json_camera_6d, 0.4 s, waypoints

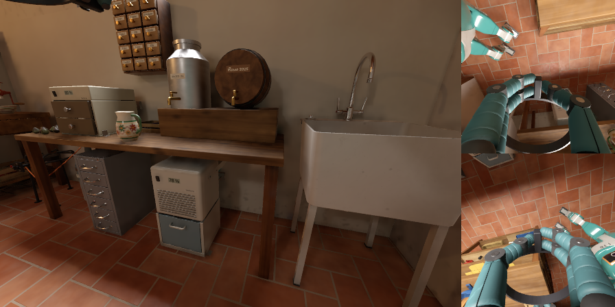R -184 -209 218, 1 95 30, 88 13 -45, 6, tips 0 -13 145, 12 11 146, -12 11 146. L -284 -149 44, 0 95 31, -88 -15 45, 6, tips 0 12 145, 12 -12 147, -12 -12 146. Base. Head -27 17. Camera 135, 0 -96 -30
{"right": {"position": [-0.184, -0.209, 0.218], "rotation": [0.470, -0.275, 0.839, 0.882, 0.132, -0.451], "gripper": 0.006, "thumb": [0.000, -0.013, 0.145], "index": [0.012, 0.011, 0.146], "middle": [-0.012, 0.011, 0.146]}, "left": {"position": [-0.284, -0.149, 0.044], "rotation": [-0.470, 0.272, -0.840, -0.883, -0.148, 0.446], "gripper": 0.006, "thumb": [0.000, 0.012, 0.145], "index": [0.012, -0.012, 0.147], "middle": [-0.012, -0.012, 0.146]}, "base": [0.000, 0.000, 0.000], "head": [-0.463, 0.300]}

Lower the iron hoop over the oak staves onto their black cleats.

{"right": {"position": [-0.185, -0.209, 0.218], "rotation": [0.470, -0.274, 0.839, 0.882, 0.132, -0.452], "gripper": 0.000, "thumb": [0.000, 0.004, 0.138], "index": [0.012, -0.003, 0.140], "middle": [-0.012, -0.004, 0.140]}, "left": {"position": [-0.284, -0.149, 0.044], "rotation": [-0.471, 0.271, -0.840, -0.882, -0.147, 0.447], "gripper": 0.000, "thumb": [0.000, -0.007, 0.135], "index": [0.012, 0.004, 0.139], "middle": [-0.012, 0.001, 0.141]}, "base": [0.076, -0.030, 0.153], "head": [-0.463, 0.300]}
